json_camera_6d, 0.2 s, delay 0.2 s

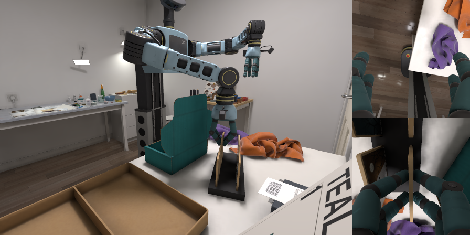R 167 82 612, 1 97 25, -95 -7 32, 0, tips 19 -8 130, 19 8 131, -19 8 131, -19 -8 131. L 392 -225 887, 1 97 26, -52 22 -83, 112, tips 19 66 131, 19 -66 131, -19 -66 131, -19 66 131. Base. Camera 331, -1 -97 -25
{"right": {"position": [0.167, 0.082, 0.612], "rotation": [-0.326, 0.244, -0.913, -0.945, -0.070, 0.318], "gripper": 0.000, "thumb": [0.019, -0.008, 0.130], "index": [0.019, 0.008, 0.131], "middle": [-0.019, 0.008, 0.131], "ring": [-0.019, -0.008, 0.131]}, "left": {"position": [0.392, -0.225, 0.887], "rotation": [0.857, 0.123, -0.501, -0.516, 0.225, -0.827], "gripper": 0.112, "thumb": [0.019, 0.066, 0.131], "index": [0.019, -0.066, 0.131], "middle": [-0.019, -0.066, 0.131], "ring": [-0.019, 0.066, 0.131]}, "base": [0.000, 0.000, 0.000]}

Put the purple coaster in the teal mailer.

{"right": {"position": [0.166, -0.002, 0.590], "rotation": [-0.335, 0.247, -0.909, -0.942, -0.072, 0.327], "gripper": 0.000, "thumb": [0.019, 0.004, 0.124], "index": [0.019, -0.010, 0.120], "middle": [-0.019, -0.010, 0.120], "ring": [-0.019, 0.010, 0.120]}, "left": {"position": [0.392, -0.225, 0.887], "rotation": [0.857, 0.124, -0.501, -0.516, 0.225, -0.827], "gripper": 0.112, "thumb": [0.019, 0.066, 0.131], "index": [0.019, -0.066, 0.131], "middle": [-0.019, -0.066, 0.131], "ring": [-0.019, 0.066, 0.131]}, "base": [0.000, 0.000, 0.000]}
